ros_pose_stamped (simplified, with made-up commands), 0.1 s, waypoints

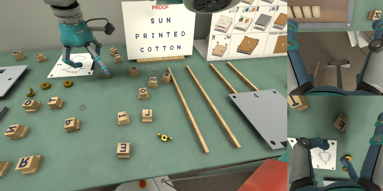R 518 -42 855, 9 3 -100, -38 92 -1, 36, tips 0 -25 111, 96 0 109, 0 25 111, -93 0 111. L 295 343 930, 0 0 -100, 38 -93 0, 126, tips 0 89 112, 89 0 112, 0 -89 112, -89 0 112. Base. Head -30 50. Camera 143 -38 1075, 56 -32 -77, -50 -87 0
right_pose: {position: {x: 0.5177, y: -0.0423, z: 0.8550}, orientation: {x: -0.195, y: 0.980, z: 0.006, w: 0.049}}
right_gripper: {position: 0.0363}
right_thumb: {thumb_x: 0.0000, thumb_y: -0.0249, thumb_z: 0.1111}
right_index: {index_x: 0.0958, index_y: 0.0000, index_z: 0.1088}
right_middle: {middle_x: 0.0000, middle_y: 0.0249, middle_z: 0.1113}
right_ring: {ring_x: -0.0932, ring_y: 0.0000, ring_z: 0.1112}
left_pose: {position: {x: 0.2948, y: 0.3434, z: 0.9298}, orientation: {x: -0.981, y: -0.193, z: 0.001, w: 0.000}}
left_gripper: {position: 0.1261}
left_thumb: {thumb_x: 0.0000, thumb_y: 0.0892, thumb_z: 0.1122}
left_index: {index_x: 0.0889, index_y: 0.0000, index_z: 0.1124}
left_middle: {middle_x: 0.0000, middle_y: -0.0893, middle_z: 0.1122}
left_ring: {ring_x: -0.0893, ring_y: 0.0000, ring_z: 0.1122}
base: {forward: 0.0000, left: 0.0000, turn_left: 0.000}
head: {pan: -0.524, tilt: 0.873}

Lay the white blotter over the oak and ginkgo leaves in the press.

right_pose: {position: {x: 0.5206, y: -0.0403, z: 0.8349}, orientation: {x: -0.182, y: 0.982, z: 0.005, w: 0.055}}
right_gripper: {position: 0.0365}
right_thumb: {thumb_x: 0.0000, thumb_y: -0.0251, thumb_z: 0.1119}
right_index: {index_x: 0.0951, index_y: 0.0000, index_z: 0.1094}
right_middle: {middle_x: 0.0000, middle_y: 0.0249, middle_z: 0.1112}
right_ring: {ring_x: -0.0963, ring_y: 0.0000, ring_z: 0.1082}
left_pose: {position: {x: 0.2951, y: 0.3428, z: 0.9300}, orientation: {x: -0.982, y: -0.188, z: 0.000, w: 0.000}}
left_thumb: {thumb_x: 0.0000, thumb_y: 0.0887, thumb_z: 0.1127}
left_index: {index_x: 0.0887, index_y: 0.0000, index_z: 0.1130}
left_middle: {middle_x: 0.0000, middle_y: -0.0889, middle_z: 0.1126}
left_ring: {ring_x: -0.0889, ring_y: 0.0000, ring_z: 0.1126}
base: {forward: 0.0004, left: 0.0000, turn_left: 0.001}
